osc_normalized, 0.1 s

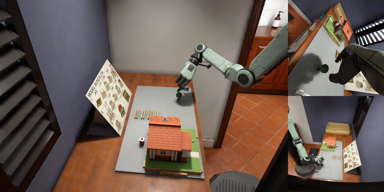R 560 -199 118, 44 1 -90, 6 100 4, 32, tips 19 21 148, 20 91 150, 8 53 89, -13 48 80. Base. Camera 419 915 809, 27 -78 -57, -95 -32 -1

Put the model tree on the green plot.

[0.003, 0.000, -0.051, 0.000, 0.000, 0.000, 0.44, 0.000, 0.000, 0.000, 0.000, 0.000, 0.000, 0.000, 0.000, 0.000, 0.000, 0.000, 0.000, 0.000, 0.000, 0.000]
